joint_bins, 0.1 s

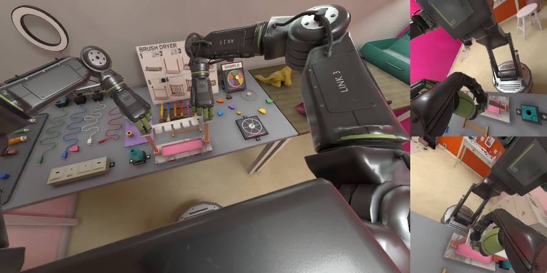R joints 106 21 -118 74 -39 96 52, 442 -123 225, 0 0 -100, -99 15 0, 21, tips 16 28 125, 23 64 126, 6 63 126, -10 41 63, -22 39 57. L joints 89 32 -89 79 126 -95 -97, 442 120 225, 0 -1 -100, 83 56 -1, 18, tips 15 -31 124, 24 -64 125, 6 -64 124, -10 -43 56, -22 -41 51. Torso joints 446. Base. Head -16 56. Camera 93 -18 622, 53 -15 -83, -27 -96 0

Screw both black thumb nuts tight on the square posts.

129 135 127 134 133 116 146 45 128 128 128 128 128 128 128 128 128 128 128 128 128 128 128 128 121 128 123 124 115 109 9 128 127 128 128 130 128 128 128 128 128 128 128 128 128 128 128 128 128 128 128 128
